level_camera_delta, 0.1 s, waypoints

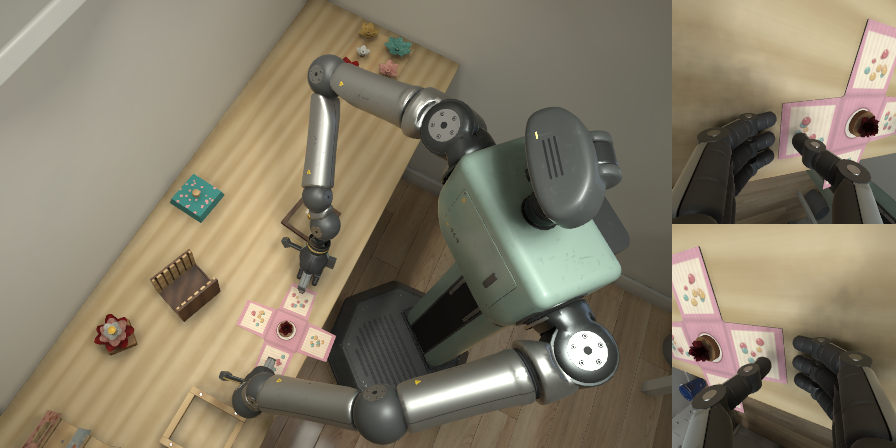R 93 1471 469, -14 93 -35, 34 38 86, 22, tips 0 -23 145, 23 18 146, 0 17 147, -23 17 146. L -2 1472 215, 13 93 35, 33 -37 87, 17, tips 0 18 145, 23 -17 146, 0 -17 146, -23 -17 146. Base. Camera 1494, 11 91 40, 99 -12 0

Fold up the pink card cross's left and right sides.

R499508499500500500488t500506500i500495501m500494500r500494500 L501508502501500500492t500495500i500505501m500505501r500505501 B500500500
